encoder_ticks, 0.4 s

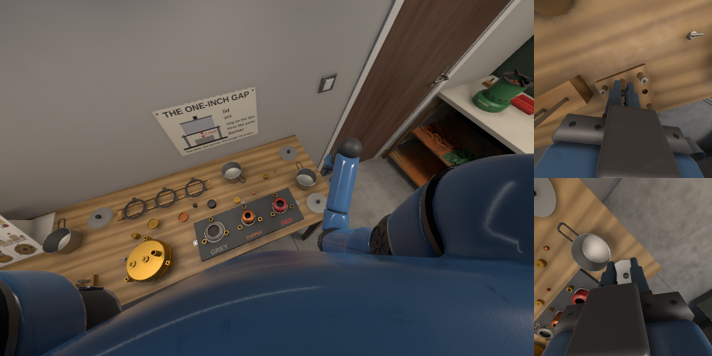R joints 25 5 115 0 -110 0, 444 -385 164, 16 -8 -98, -43 -90 0, 27. L joints 78 33 58 11 -92 -98, 236 736 78, 18 -6 -98, -35 -94 0, 11. Torso joints 830. Base. Camera 95 -14 859, 48 -11 -87, -22 -98 0
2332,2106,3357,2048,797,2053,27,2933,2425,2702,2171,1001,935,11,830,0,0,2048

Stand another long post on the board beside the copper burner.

2333,2106,3355,2048,798,2052,27,2899,2385,2885,2189,868,1014,0,830,0,0,2048
